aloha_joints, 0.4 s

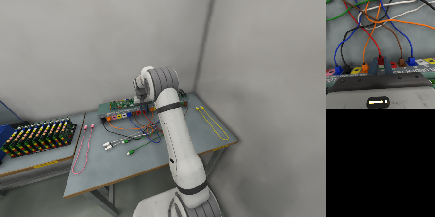R joints -6 38 83 -1 59 8, 668 66 85, 0 -1 -100, 3 100 -1, 17. Torso joints 402. Base. Camera 6 125 644, 74 -23 -64, -30 -96 0
[-0.111, 0.658, 1.450, -0.009, 1.037, 0.147, 0.15, 0.402, 0.000, 0.000, 0.000]

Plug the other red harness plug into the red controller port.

[-0.167, 0.726, 1.425, 0.002, 0.988, 0.169, 0.00, 0.402, 0.000, 0.000, 0.000]
